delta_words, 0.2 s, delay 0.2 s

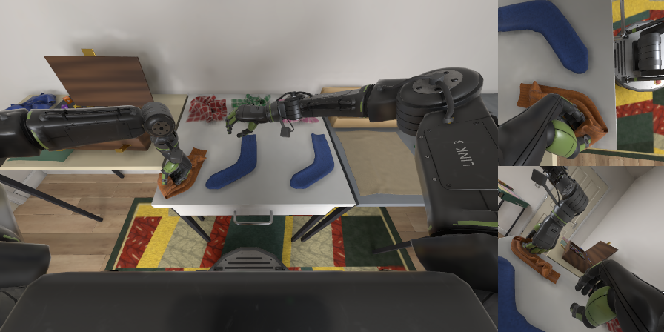R -50 425 443, -53 85 5, -84 -53 8, 21, tips 15 29 124, 21 65 125, 4 65 125, -12 65 122, -27 67 109. L -259 475 268, -57 71 -41, -58 -70 -41, 13, tips 15 -33 124, 21 -61 126, 4 -61 126, -12 -62 122, -28 -64 109. Base. Head 0 55. Camera 1288, 0 82 57, 100 0 0

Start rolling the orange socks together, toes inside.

R left 1 near 1 open 1t500500500i500500500m500500500r500500500l500500500 L right 4 up 1 away 3 tipaway 9 tipright 12 open 15t500508500i500493500m500493500r500493500l501493500 B500500500 E499500
